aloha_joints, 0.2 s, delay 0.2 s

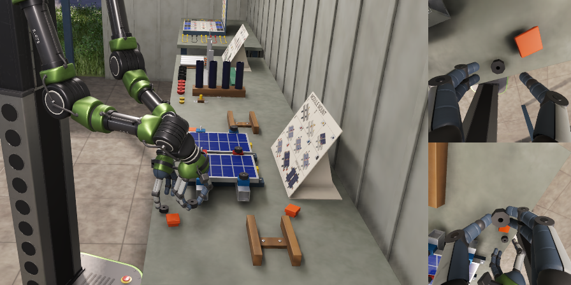R joints 9 11 80 35 -70 118, 576 -236 141, 0 1 -100, -68 -73 0, 21, tips 0 -19 144, 12 19 146, -12 19 146. L joints -37 13 63 39 -58 108, 436 -115 58, 0 0 -100, -4 -100 0, 69, tips 0 44 145, 12 -42 146, -12 -43 146. Torso joints 837. Base. Camera 952 -1322 845, -26 88 -41, 95 30 5
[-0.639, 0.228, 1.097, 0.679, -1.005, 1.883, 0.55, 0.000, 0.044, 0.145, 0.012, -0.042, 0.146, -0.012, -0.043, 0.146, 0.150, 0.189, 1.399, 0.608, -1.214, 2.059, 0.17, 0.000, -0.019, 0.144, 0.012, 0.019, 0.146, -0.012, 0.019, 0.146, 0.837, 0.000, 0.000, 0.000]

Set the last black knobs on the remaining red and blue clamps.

[-0.637, 0.242, 1.039, 0.699, -0.978, 1.842, 0.48, 0.000, 0.036, 0.145, 0.012, -0.034, 0.146, -0.012, -0.035, 0.146, 0.149, 0.189, 1.399, 0.608, -1.214, 2.060, 0.05, 0.000, -0.006, 0.140, 0.012, 0.006, 0.142, -0.012, 0.007, 0.141, 0.837, 0.000, 0.000, 0.000]
